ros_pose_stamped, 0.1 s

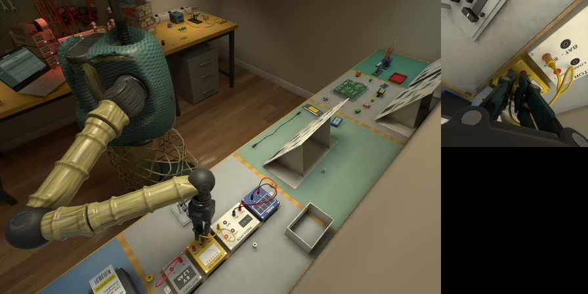R 425 -630 82, -4 -34 -94, 97 -23 5, 11. Base. Camera 548 -954 893, -8 68 -73, 100 8 -3
pose: {position: {x: 0.4249, y: -0.6296, z: 0.0819}, orientation: {x: 0.775, y: 0.608, z: -0.120, w: 0.124}}
gripper: {position: 0.0111}
base: {forward: 0.0000, left: 0.0000, turn_left: 0.000}

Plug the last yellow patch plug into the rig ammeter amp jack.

pose: {position: {x: 0.4256, y: -0.6295, z: 0.0763}, orientation: {x: 0.775, y: 0.608, z: -0.121, w: 0.124}}
gripper: {position: 0.0056}
base: {forward: 0.0001, left: 0.0000, turn_left: 0.000}
